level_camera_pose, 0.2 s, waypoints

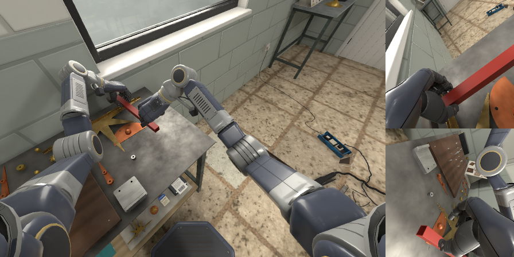R -169 486 406, -36 87 34, -69 0 -72, 29, tips 15 17 125, 15 77 125, 6 43 74, -10 40 66, -21 39 60. L -333 538 560, -1 100 0, -69 -1 -72, 19, tips 16 -30 124, 22 -64 126, 4 -63 125, -13 -62 122, -27 -61 109. Base. Head 0 53. Camera 622, 0 80 60, 100 0 0
R458622352464587534431500428029t500500500i500500500m500500500r500500500l500500500 L417635390499600500431499428019t500500500i500500500m500500500r500500500l500500500 B500500500 E500500

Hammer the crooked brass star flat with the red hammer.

R457635357461587532436500423029l500499500 L417634390499600500431499428004t497468486i497520493m500509496r500504499l500503500
